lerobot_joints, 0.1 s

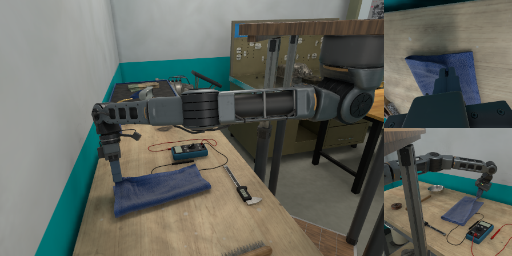R joints 43 92 107 51 89 95 125, 648 -593 63, 21 27 -94, -58 -73 -35, 4. Torso joints 334. Camera 1051 -25 530, -77 -49 -41, -53 85 -3
{"j1.pos": 42.7, "j2.pos": 92.3, "j3.pos": 107.1, "j4.pos": 51.4, "j5.pos": 89.1, "j6.pos": 94.9, "j7.pos": 125.4, "grip.pos": 4, "t1.pos": 333.6}

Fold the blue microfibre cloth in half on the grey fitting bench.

{"j1.pos": 46.1, "j2.pos": 90.2, "j3.pos": 107.7, "j4.pos": 45.5, "j5.pos": 89.8, "j6.pos": 93.7, "j7.pos": 127.6, "grip.pos": 0, "t1.pos": 333.6}
